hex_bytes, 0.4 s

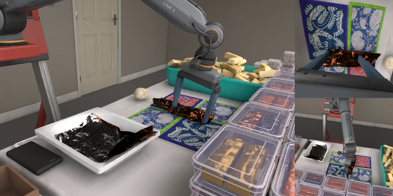R 164 322 761, -13 99 11, -74 -17 65, 121. Camera 352, 1 34 94, 100 -4 0

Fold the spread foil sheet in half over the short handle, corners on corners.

82F88965685F7EB7DF146
